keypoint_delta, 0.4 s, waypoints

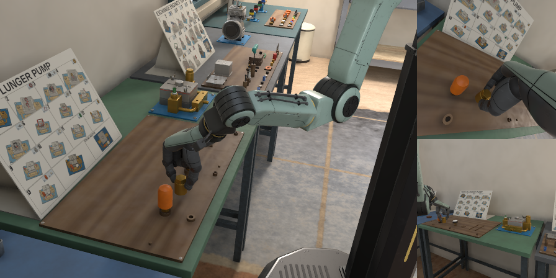R -33 600 881, 0 100 0, -78 0 63, 13, tips 19 34 148, 21 78 150, 8 53 76, -13 50 68. Base. Camera 1458, 3 48 88, 100 -6 0

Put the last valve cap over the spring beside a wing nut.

R497464526491500508511500493t501513497i502486496m500500500r500502499 B500500500
